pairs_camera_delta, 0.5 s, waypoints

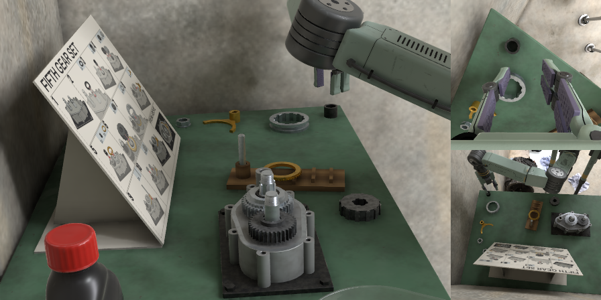R 213 -141 1423, 5 92 39, 59 29 -76, 49. Base. Camera 527, -5 -92 -39

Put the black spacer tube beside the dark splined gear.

position x=+13 y=+12 z=+47 rotation rx=+0.8 ry=+3.8 rz=+1.7 | base forward=+0 left=+0 turn_left=+0.0
